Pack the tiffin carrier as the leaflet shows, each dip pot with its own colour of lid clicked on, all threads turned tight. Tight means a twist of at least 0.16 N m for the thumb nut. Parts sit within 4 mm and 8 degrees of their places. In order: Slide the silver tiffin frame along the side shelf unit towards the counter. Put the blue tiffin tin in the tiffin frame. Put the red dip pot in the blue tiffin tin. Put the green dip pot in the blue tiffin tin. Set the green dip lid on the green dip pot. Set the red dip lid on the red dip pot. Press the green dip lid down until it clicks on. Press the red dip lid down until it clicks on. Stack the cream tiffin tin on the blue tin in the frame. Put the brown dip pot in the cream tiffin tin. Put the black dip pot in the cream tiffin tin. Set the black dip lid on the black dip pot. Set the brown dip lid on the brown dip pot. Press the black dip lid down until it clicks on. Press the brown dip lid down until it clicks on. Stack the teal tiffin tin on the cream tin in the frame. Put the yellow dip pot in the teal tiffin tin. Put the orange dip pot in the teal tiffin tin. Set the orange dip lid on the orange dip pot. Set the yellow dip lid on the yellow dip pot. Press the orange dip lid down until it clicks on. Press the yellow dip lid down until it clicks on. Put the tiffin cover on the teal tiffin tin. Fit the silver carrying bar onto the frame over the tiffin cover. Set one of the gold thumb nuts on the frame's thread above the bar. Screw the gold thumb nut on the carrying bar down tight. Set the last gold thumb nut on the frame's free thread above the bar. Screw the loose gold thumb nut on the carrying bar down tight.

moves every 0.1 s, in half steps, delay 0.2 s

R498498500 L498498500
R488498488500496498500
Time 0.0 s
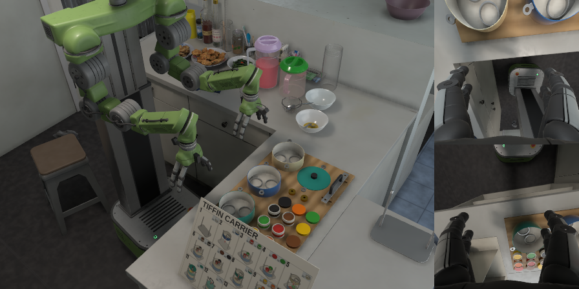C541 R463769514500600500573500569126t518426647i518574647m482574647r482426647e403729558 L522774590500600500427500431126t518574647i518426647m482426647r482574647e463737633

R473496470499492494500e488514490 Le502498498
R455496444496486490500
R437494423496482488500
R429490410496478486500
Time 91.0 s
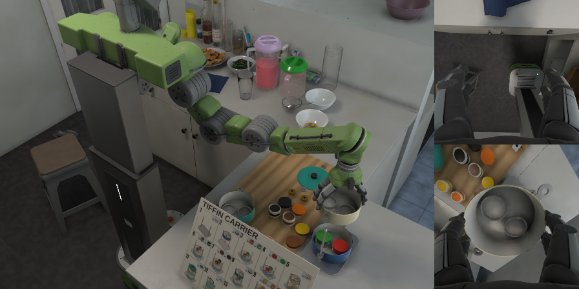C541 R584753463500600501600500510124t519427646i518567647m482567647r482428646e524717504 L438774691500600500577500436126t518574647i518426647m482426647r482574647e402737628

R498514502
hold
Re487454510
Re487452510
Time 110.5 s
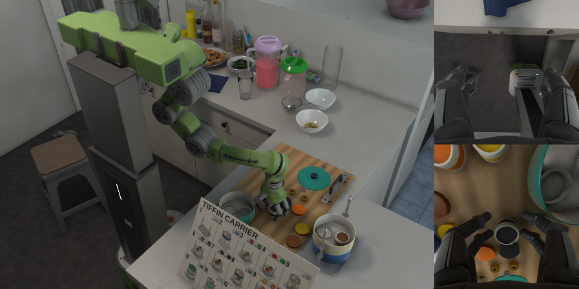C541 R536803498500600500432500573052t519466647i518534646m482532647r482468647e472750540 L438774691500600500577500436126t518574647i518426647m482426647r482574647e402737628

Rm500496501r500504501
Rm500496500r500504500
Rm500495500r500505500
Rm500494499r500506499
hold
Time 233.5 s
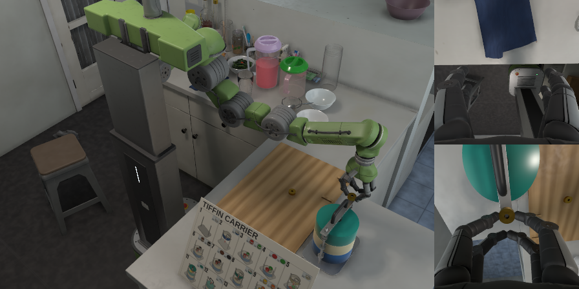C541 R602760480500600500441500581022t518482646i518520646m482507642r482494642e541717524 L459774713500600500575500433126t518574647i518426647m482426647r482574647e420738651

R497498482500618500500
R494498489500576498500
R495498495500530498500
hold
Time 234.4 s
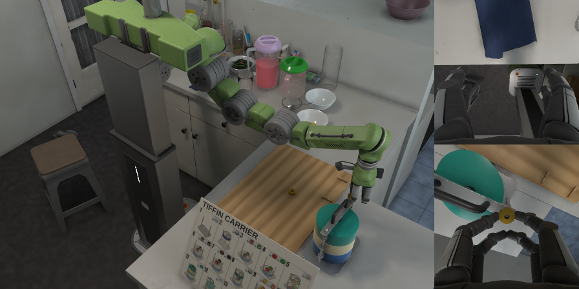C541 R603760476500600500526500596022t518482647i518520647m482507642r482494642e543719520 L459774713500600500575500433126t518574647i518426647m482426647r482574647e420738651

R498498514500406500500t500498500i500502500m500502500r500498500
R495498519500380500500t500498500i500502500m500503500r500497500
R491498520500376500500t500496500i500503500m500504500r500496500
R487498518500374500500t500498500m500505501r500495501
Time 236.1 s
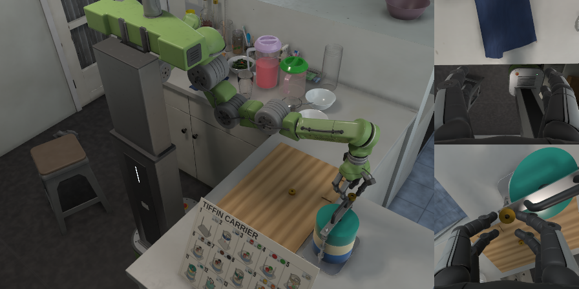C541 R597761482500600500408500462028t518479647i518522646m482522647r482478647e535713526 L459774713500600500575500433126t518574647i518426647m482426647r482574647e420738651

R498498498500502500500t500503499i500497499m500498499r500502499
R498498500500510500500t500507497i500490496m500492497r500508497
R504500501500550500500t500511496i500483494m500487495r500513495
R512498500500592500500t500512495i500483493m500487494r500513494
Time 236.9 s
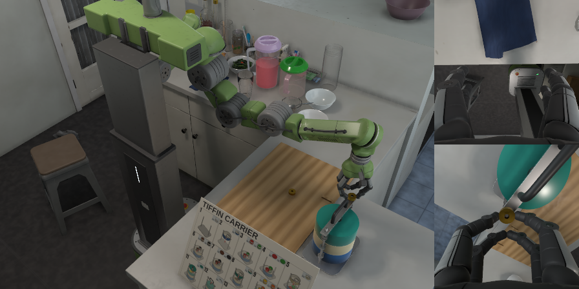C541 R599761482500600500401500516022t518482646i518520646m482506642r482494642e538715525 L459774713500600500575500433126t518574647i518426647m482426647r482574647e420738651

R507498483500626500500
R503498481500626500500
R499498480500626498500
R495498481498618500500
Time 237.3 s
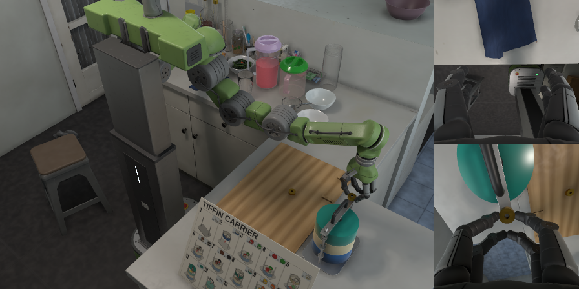C541 R603761479500600500460500592022t519482646i518520646m482506642r482494642e542717522 L459774713500600500575500433126t518574647i518426647m482426647r482574647e420738651

R494498489498576500500
R495498497500530500500
hold
hold
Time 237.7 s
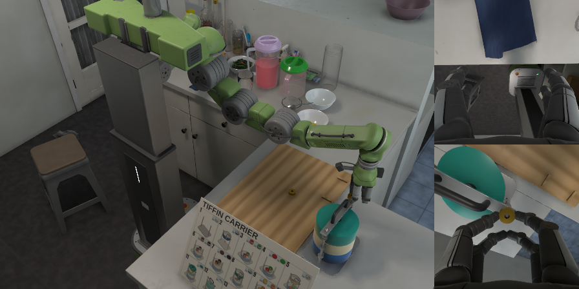C541 R603761476500600500526501597022t519482646i518520646m482506642r482494642e543718520 L459774713500600500575500433126t518574647i518426647m482426647r482574647e420738651

Rt500509497i500486496m500497499r500504499
R496498503500490500500t500503499i500495499m500499500r500501500
R497498509500450500500t500499500i500501500m500501500r500499500
R496498515500406498500t500499500i500501500m500501500r500499500
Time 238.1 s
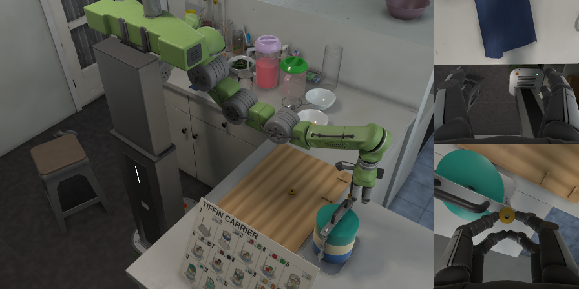C541 R603761476500600500524500597023t519482647i518520647m482507642r482494643e543718520 L459774713500600500575500433126t518574647i518426647m482426647r482574647e420738652

R495498519500382498500t500498500i500502500m500502500r500498500
R491496520500374500500t500498500i500502500m500502500r500497500
R487496518500374500500t500497500i500503500m500504500r500496500
R484498515500374500500i500502500m500503500
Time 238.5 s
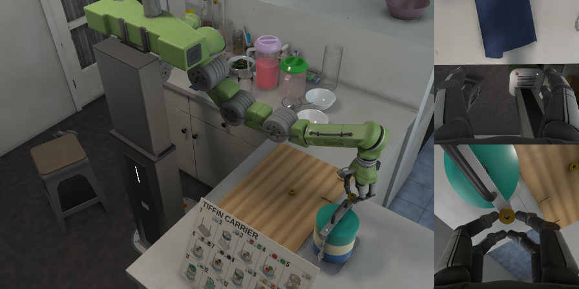C541 R603761479500600500462500592027t519480647i518522647m482508643r482492643e542718522 L459774713500600500575500433126t518574647i518426647m482426647r482574647e420738652

R482500511500374500500i500499500m500506501r500494501
R479498507500374500500m500508503r500492503
R476498504500374500500m500509503r500491503
R478498500500382500500m500508503r500493503
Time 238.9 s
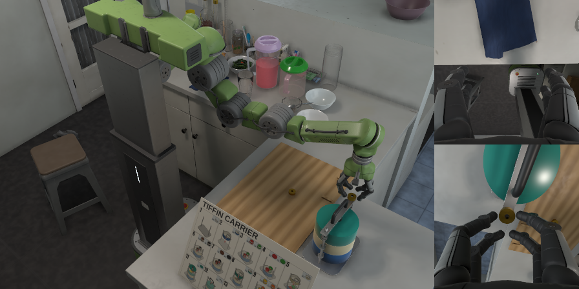C541 R600761482500600500404500527031t519477647i518524647m482513643r482487643e539716525 L459774713500600500575500433126t518574647i518426647m482426647r482574647e420738651

R485498496500424500500r500495502
R493498497500470500500m500503501r500497501
hold
Rm500501500
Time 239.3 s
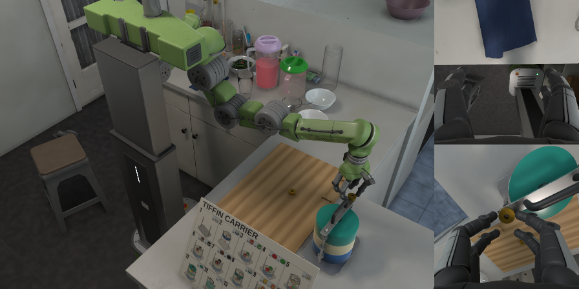C541 R597760482501600500408501462030t519477647i518523647m482521646r482479647e535714526 L459774713500600500575500433126t518574647i518426647m482426647r482574647e420738651

Rt500503500i500496500m500497500r500503500
R496496501t500505500i500494500m500495500r500505500
R496496501500502500500t500505500r500505500
Rt500505500i500499499m500495500r500505500
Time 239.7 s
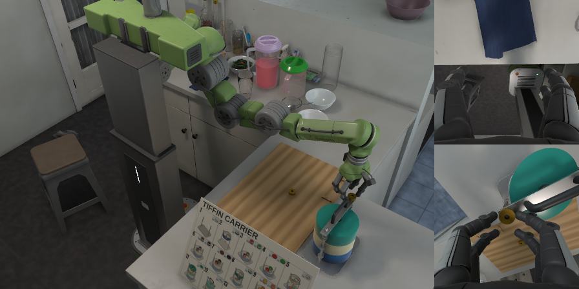C541 R597761482500600500408500461028t519478647i518522647m482521646r482479647e535714526 L459774713500600500575500433126t518574647i518426647m482426647r482574647e420738652

R498498500500502500500t500504499i500494498m500497499r500504499
R498498500500502500500t500508497i500487496m500492497r500509497
R498498500500510500500t500511495i500480493m500487494r500514494
R503498504500548500500t500511495i500480492m500487494
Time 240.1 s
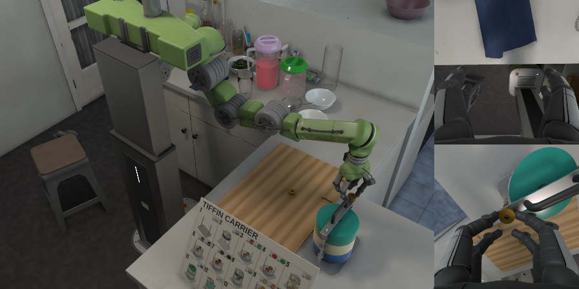C541 R597761482500600500407500463023t519481647i518521647m482515646r482486646e535713526 L459774713500600500575500433126t518574647i518426647m482426647r482574647e420738652

R511498502500592500500t500513495i500479492m500490496r500510496
R516498499500618500500i500480493m500494498r500505498
R517498495500624500500i500481493
R515496492500624498500
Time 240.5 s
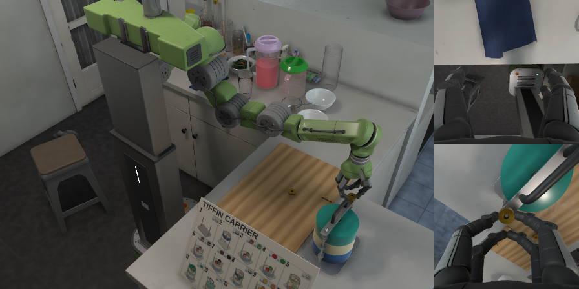C541 R599761482500600500400500505022t519481647i518519647m482506642r482494642e537715526 L459774713500600500575500433126t518574647i518426647m482426647r482574647e420738651

R512496488500626498500
R508498485500626498500
R505498481500626500500
R501498480500626500500
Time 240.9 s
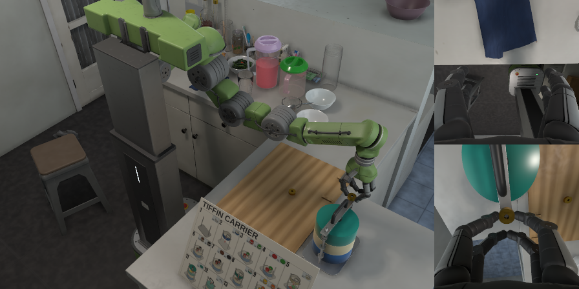C541 R602761480500600500441500581022t519482647i518519647m482506642r482494643e541718524 L459774713500600500575500433126t518574647i518426647m482426647r482574647e420738652

R497498482500618500500
R494498489498576500500
R495498495498530500500
hold
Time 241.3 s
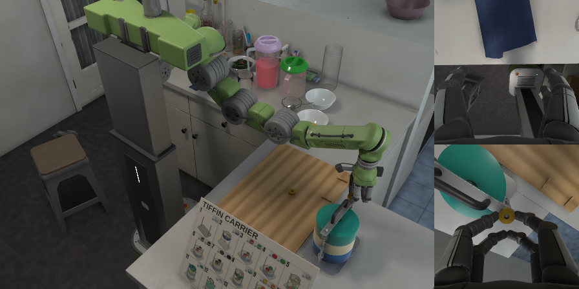C541 R603761476500600500524500597022t519482646i518519647m482506642r482494643e543719520 L459774713500600500575500433126t518574647i518426647m482426647r482574647e420738652

hold
Rt500510497i500485495m500496499r500504499
R496498501500490500500t500503499i500495499m500499500r500501500
R497498509500450500500t500499500i500501500m500501500r500499500
R498498514500406500500t500499500i500501500m500501500
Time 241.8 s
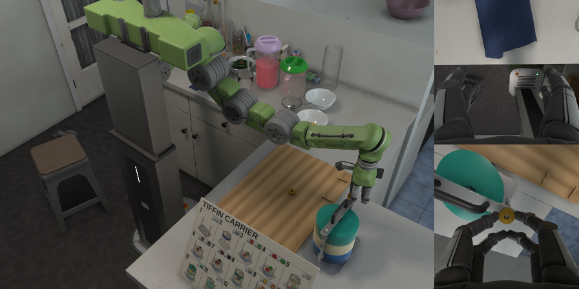C541 R603761476500600499526501597022t519482647i518519647m482506642r482494643e543719520 L459774713500600500575500433126t518574647i518426647m482426647r482574647e420738652

R495498519500382500500t500498500i500501500m500502500r500498500
R491498520500376500500t500498500i500502500m500503500r500498500
R487498518502374500500t500496500i500503500m500504500r500496500
R484498515502374500500
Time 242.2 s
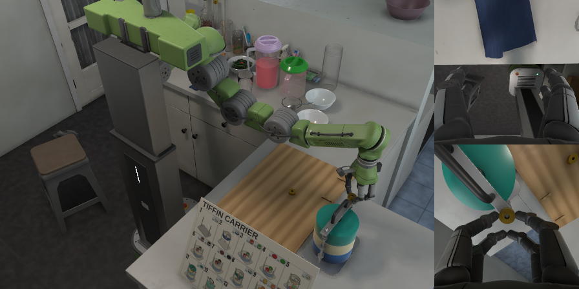C541 R603761479500600499472501596026t519480647i518522648m482508643r482492643e542719522 L459774713500600500575500433126t518574647i518426647m482426647r482574647e420738652

R482498511500374500500i500501500m500505501r500494501
R479498507500374500500t500501500i500499499m500508502r500491502
R478496503500374500500t500501500m500509503r500491503
R478498500500384500500m500508502r500492502
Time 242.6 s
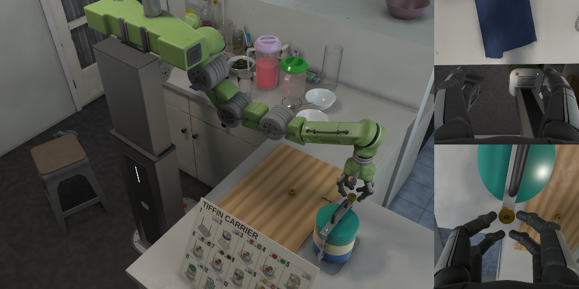C541 R600761482500600500404500527033t519476647i518525648m482513643r482487643e538716525 L459774713500600500575500433126t518574647i518426647m482426647r482574647e420738651

R484498499500424500500m500505502
Rm500503501r500497501
R498498498500494500500
hold
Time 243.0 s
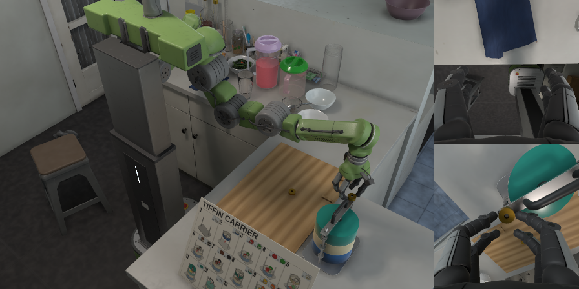C541 R597761482500600500407500464030t519477647i518523647m482521646r482479646e535714526 L459774713500600500575500433126t518574647i518426647m482426647r482574647e420738651

hold
R496498501500502500500t500504500i500497500m500498500r500503500
Rt500506500i500495500m500496500r500505500
R496498501500502500500t500506500i500495500r500505500
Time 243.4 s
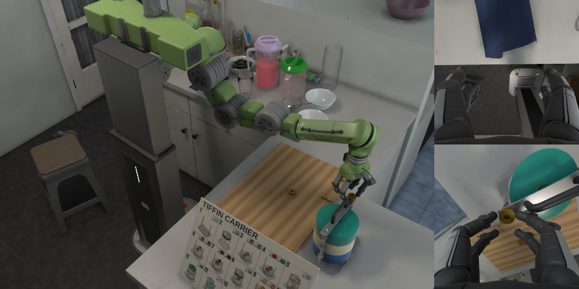C541 R597761482500600500408500461030t519477647i518523647m482522646r482477647e535714526 L459774713500600500575500433126t518574647i518426647m482426647r482574647e420738651

R498498500500502500500t500501500i500498500m500496500r500505500
R498498500502504500500t500502499m500498500r500501500
R498498500502510500500t500507498i500491497m500495498r500506498
R504498501500548500500t500511496i500485495m500489496r500511496e508500499
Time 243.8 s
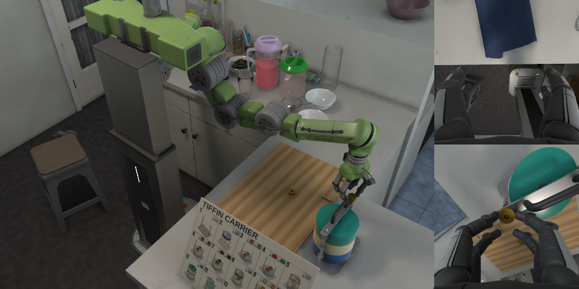C541 R597761482500600500407500462025t519481647i518521647m482519646r482482647e535714526 L459774713500600500575500433126t518574647i518426647m482426647r482574647e420738652

R512498502498590500500t500514495i500481493m500485494r500515494
R516498499500616500500m500489496
R515498495500624498500t500514495i500481493m500493497
R515498490500626498500t500513495
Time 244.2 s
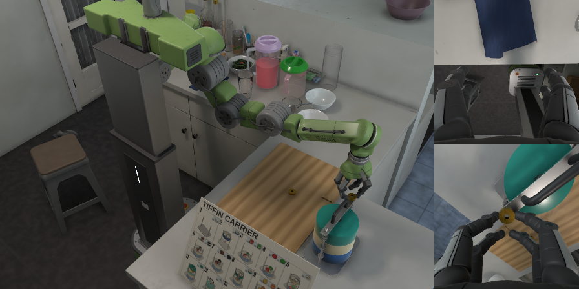C541 R598761482500600500400500494022t519482647i518520647m482509643r482492643e537715526 L459774713500600500575500433126t518574647i518426647m482426647r482574647e420738652

R512498486500626500500
R508498485500626500500
R503498483500628500500
R499498482500626500500
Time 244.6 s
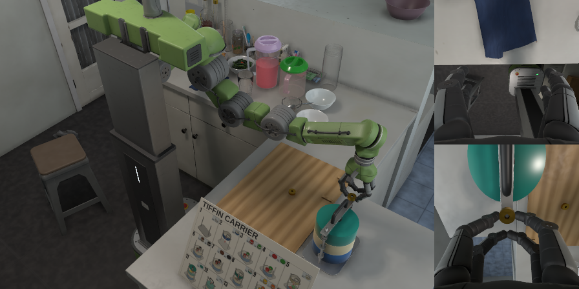C541 R602761481500600500432500573022t518482647i518520647m482507642r482494642e541717523 L459774713500600500575500433126t518574647i518426647m482426647r482574647e420738652

R495498483500618500500
R494496489498576498500
R495496497498530498500
hold
